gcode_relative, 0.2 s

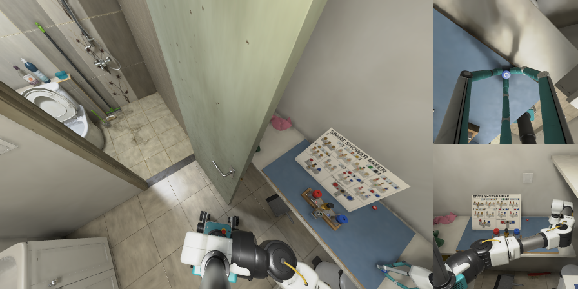R 48 -848 884, 0 0 -100, -75 67 0, 19, tips 0 -15 200, 15 9 200, -13 8 200. Base. Camera 91 -3 1827, 50 8 -86, 15 -99 -1

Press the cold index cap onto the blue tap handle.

G91 G1 X-0.3 Y0.5 Z11.8 A0.0 B0.0 C0.0 S3.0
M100 (thumb) 0.0 2.3 -1.6
M100 (index) -10.1 -5.8 -4.2
M100 (middle) 10.2 -5.0 -3.5
